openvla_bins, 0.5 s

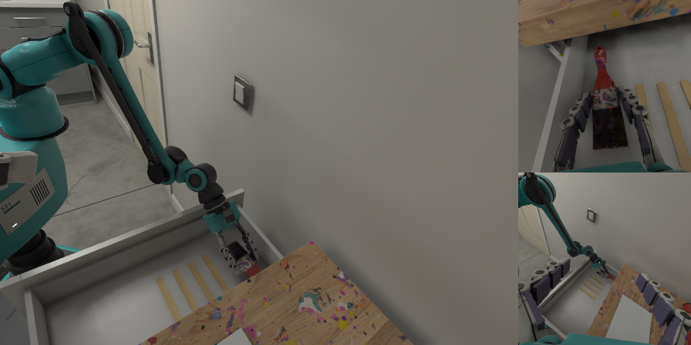R -238 -27 251, 41 -7 91, 87 34 -37, 116. L -39 239 767, 45 89 10, -71 42 -57, 50. Camera 723, 13 -77 -63

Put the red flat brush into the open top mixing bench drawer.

128 128 128 128 128 128 255 137 152 128 127 128 127 88
